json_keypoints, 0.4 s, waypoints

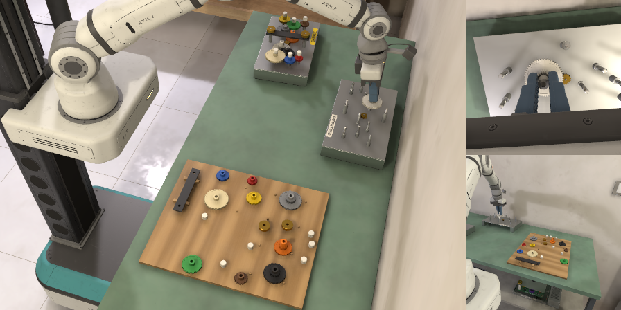R 754 259 948, 21 1 -98, 0 -100 -1, 12. Base. Camera 714 -822 1893, -20 62 -76, 95 31 0
{"arm": {"points": [728.9, 258.1, 1065.1, 754.4, 274.9, 947.9, 754.3, 242.6, 947.7]}, "base": [0.0, 0.0, 0.000]}

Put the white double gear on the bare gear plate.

{"arm": {"points": [728.5, 257.7, 1041.5, 753.8, 268.5, 924.3, 753.7, 248.5, 924.1]}}
